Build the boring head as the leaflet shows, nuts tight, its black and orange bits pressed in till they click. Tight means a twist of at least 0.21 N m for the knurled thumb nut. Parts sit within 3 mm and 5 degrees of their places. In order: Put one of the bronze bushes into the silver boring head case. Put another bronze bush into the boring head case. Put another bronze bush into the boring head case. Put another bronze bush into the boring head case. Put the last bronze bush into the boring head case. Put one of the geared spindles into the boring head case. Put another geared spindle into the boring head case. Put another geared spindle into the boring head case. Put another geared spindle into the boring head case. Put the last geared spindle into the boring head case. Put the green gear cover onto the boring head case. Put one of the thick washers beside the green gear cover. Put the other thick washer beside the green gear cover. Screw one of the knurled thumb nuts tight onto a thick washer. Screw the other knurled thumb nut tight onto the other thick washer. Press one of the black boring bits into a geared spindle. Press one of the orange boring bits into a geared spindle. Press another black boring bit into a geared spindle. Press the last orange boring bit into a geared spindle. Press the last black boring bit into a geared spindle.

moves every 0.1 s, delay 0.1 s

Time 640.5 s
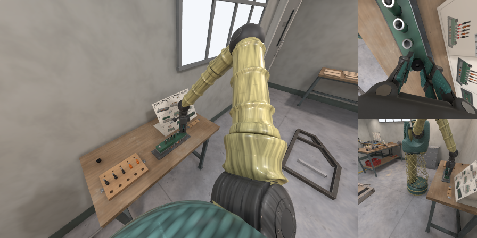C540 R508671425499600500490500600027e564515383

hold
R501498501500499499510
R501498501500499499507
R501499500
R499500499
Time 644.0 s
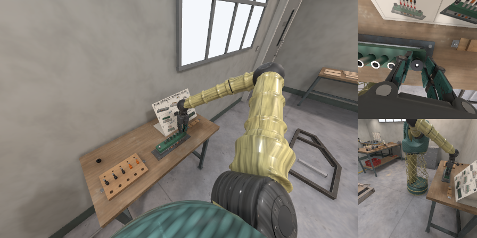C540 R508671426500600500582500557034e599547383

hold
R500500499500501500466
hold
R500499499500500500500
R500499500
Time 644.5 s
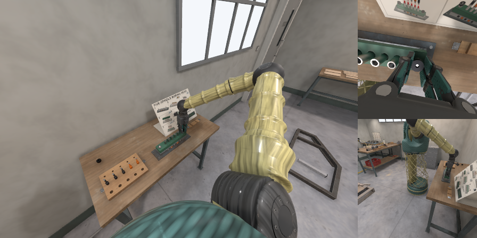C540 R508671426500600500581500558025e599547383

R501499500500501500500
R501499500500518500500
R501499500500538500500e492488501
R501499500500549499500e486481502
R501499500500552499500
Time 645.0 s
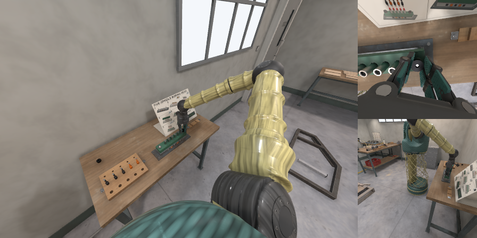C540 R508672426500600500597500526025e597545383

R501499500500553499500
R501499500500553499500e491489501
R500499500500553499500
R500499500500553499500e490490501
R500499500499553499500
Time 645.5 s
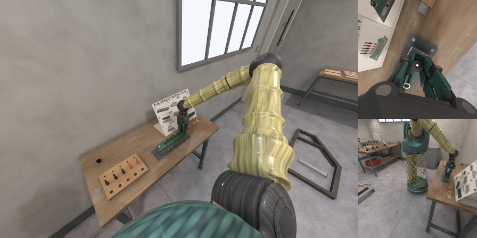C540 R507672426500600501576501435025e592538384

R500499500499553499500e489489501
R500499500499553499500
R500499500499553499500e486486501
R500499500499553499500e485486501
R500499500499554499500e483485501
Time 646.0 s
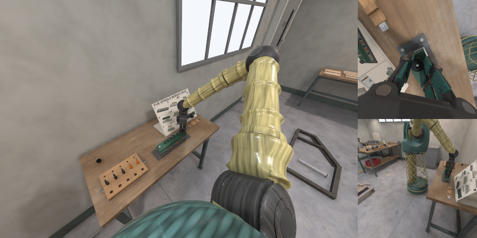C540 R508672426499600500489500401024e586532384

R500499501499555499500e481484501
R500499501499555499500e479483500
R500499501500555499500e478481499
R501498501500556499500
R501498501500556499500e471480499
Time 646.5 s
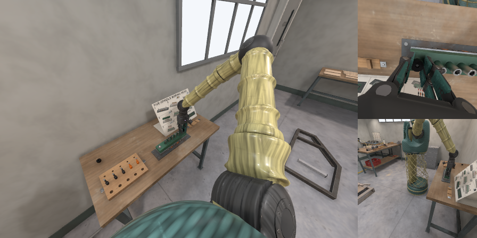C540 R508672426500600500410500456024e576524384

R501498501500555499500
R502498501500556499500e465478497
R502498501500556499500e463480497
R502498501500555499500e462482497
R502498501500555498500e459483496
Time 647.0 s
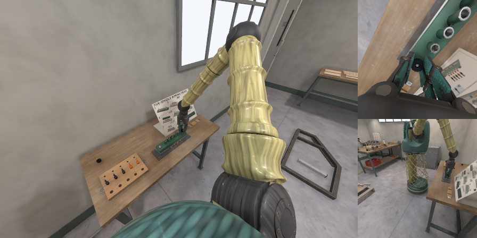C540 R508672425499600500415499553024e560514383

R502498501500556498500
R502498501500556498500e459487495
R502498501500549498500
R502498501500529498500
hold
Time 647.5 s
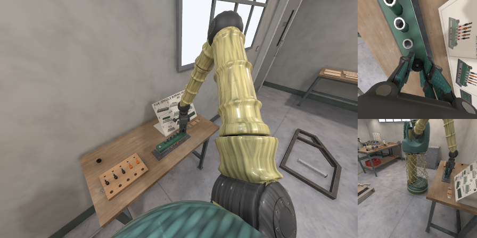C540 R508672425499600500492500600024e541507381

hold
R501498501500500499510
hold
R501497501
hold
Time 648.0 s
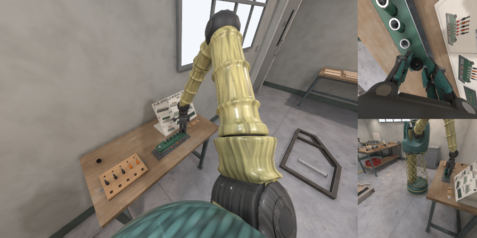C540 R508672426500600500495500600035e538507381

hold
R499500499500484500500
R499500499500462500500e526507504
R500500500500450500500
R500500500500447500500
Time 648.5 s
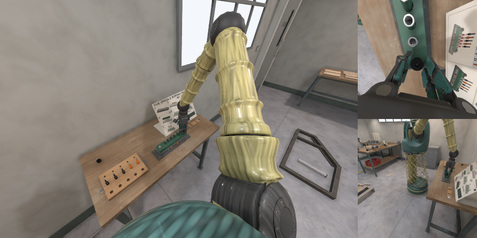C540 R508671426500600500460500592035e543508381

R500500499500446500500e539515504
R499499499500446500500
R500499499500446501500
R500500499500447501500e537520502
R500500499500447500500
